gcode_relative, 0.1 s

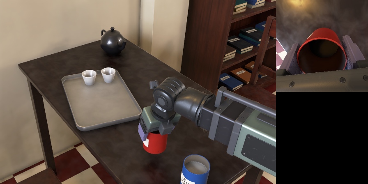R 541 91 853, 31 -7 -95, -24 -97 -1, 72. Camera 38 562 1482, 64 -51 -58, -61 -79 3

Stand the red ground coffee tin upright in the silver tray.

G91 G1 X-0.1 Y0.0 Z-1.7 A0.0 B0.0 C0.0 S60.0
